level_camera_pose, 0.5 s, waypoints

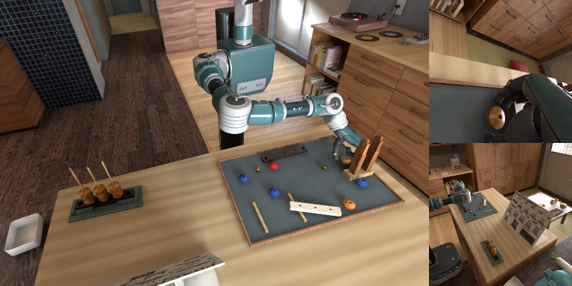R 437 622 626, -7 98 -19, 93 -1 -37, 46, tips 15 16 125, 24 77 125, 6 77 125, -9 40 66, -21 39 60. Base. Camera 1444, -4 64 77, 100 6 0
R609655407493598481593499463046t500500500i500500500m500500500r500500500l500500500 B500500500

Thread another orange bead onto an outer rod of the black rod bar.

R609655407493598481593499463031t500508500i500491500m500491500l499500499
